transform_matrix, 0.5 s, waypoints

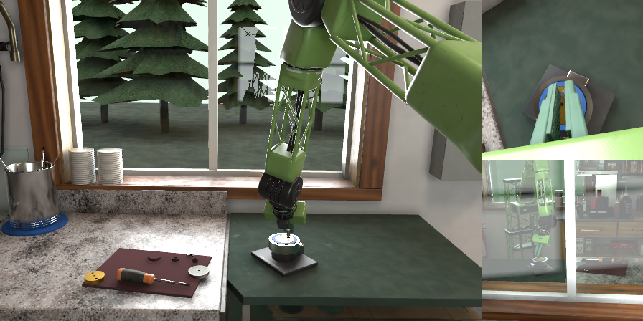R 908 -280 96, 40 -52 -75, -79 -62 0, 9. Base. Camera 69 490 581, 79 -56 -24, -57 -82 1
matrix: 0.464 -0.788 0.404 0.908 -0.593 -0.615 -0.520 -0.280 0.658 0.002 -0.753 0.096; gripper: 0.009
base: 0.000 0.000 0.000

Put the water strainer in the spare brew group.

matrix: 0.465 -0.788 0.403 0.908 -0.597 -0.615 -0.514 -0.280 0.654 -0.002 -0.757 0.088; gripper: 0.006
